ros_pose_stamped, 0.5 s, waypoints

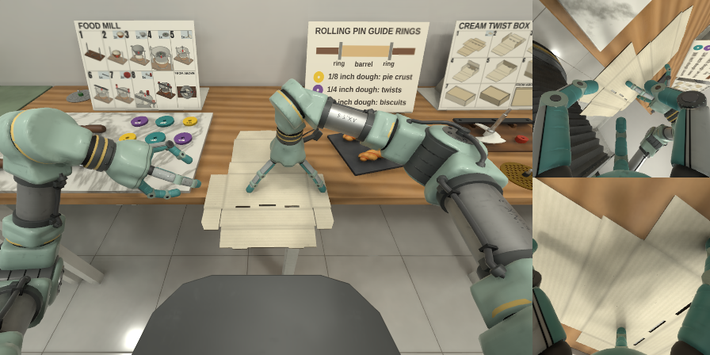R 563 -52 2, 12 0 -99, -99 0 -12, 142, tips 0 -109 127, 96 56 128, -96 56 128. L 469 184 94, 31 -64 -71, 93 5 36, 74, tips 0 45 146, 39 -23 146, -39 -23 147. Base. Head 0 46. Camera 124 1 464, 68 0 -73, 0 -100 0
right_pose: {position: {x: 0.5635, y: -0.0523, z: 0.0020}, orientation: {x: -0.707, y: 0.705, z: -0.042, w: 0.041}}
right_gripper: {position: 0.1421}
right_thumb: {thumb_x: 0.0000, thumb_y: -0.1091, thumb_z: 0.1270}
right_index: {index_x: 0.0957, index_y: 0.0556, index_z: 0.1282}
right_middle: {middle_x: -0.0964, middle_y: 0.0559, middle_z: 0.1276}
left_pose: {position: {x: 0.4685, y: 0.1837, z: 0.0937}, orientation: {x: 0.680, y: 0.625, z: -0.112, w: 0.366}}
left_gripper: {position: 0.0738}
left_thumb: {thumb_x: 0.0000, thumb_y: 0.0453, thumb_z: 0.1464}
left_index: {index_x: 0.0387, index_y: -0.0225, index_z: 0.1463}
left_middle: {middle_x: -0.0386, middle_y: -0.0226, middle_z: 0.1465}
base: {forward: 0.0000, left: 0.0000, turn_left: 0.000}
head: {pan: -0.001, tilt: 0.800}

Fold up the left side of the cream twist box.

right_pose: {position: {x: 0.5620, y: -0.0518, z: -0.0061}, orientation: {x: -0.706, y: 0.706, z: -0.046, w: 0.045}}
right_thumb: {thumb_x: 0.0000, thumb_y: -0.1095, thumb_z: 0.1266}
right_index: {index_x: 0.0935, index_y: 0.0576, index_z: 0.1287}
right_middle: {middle_x: -0.0934, middle_y: 0.0560, middle_z: 0.1295}
left_pose: {position: {x: 0.4694, y: 0.1425, z: 0.0276}, orientation: {x: 0.676, y: 0.629, z: -0.112, w: 0.367}}
left_gripper: {position: 0.0740}
left_thumb: {thumb_x: 0.0000, thumb_y: 0.0451, thumb_z: 0.1464}
left_index: {index_x: 0.0388, index_y: -0.0225, index_z: 0.1464}
left_middle: {middle_x: -0.0384, middle_y: -0.0225, middle_z: 0.1467}
base: {forward: 0.0000, left: 0.0001, turn_left: 0.000}
head: {pan: -0.002, tilt: 0.799}
